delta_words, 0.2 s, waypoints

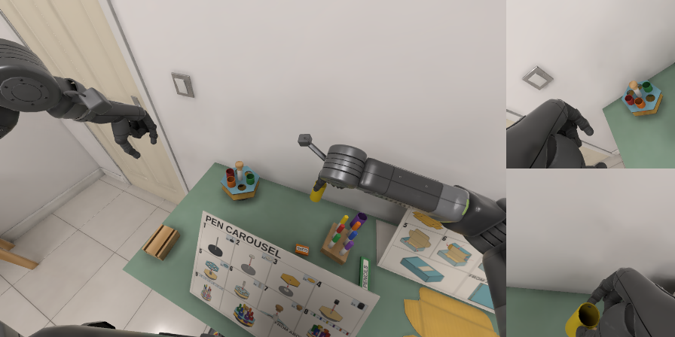R 211 443 358, -16 98 15, 75 3 66, 16, tips 15 25 124, 15 69 125, 7 45 63, -10 43 56, -22 42 51. L -268 287 353, 0 100 0, -35 0 -94, 25, tips 15 -19 124, 15 -75 125, 7 -43 74, -10 -40 66, -21 -39 59. Base. Head 5 46. Camera 689, 0 72 69, 100 0 0

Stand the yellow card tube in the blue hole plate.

R left 59 down 9 away 30 ccw 7 close 15t501511497i501489497m500500500r500500500l501500500 L right 0 open 1t500500500i500500500m500500499r500500499l501500500 B500500500 E500500
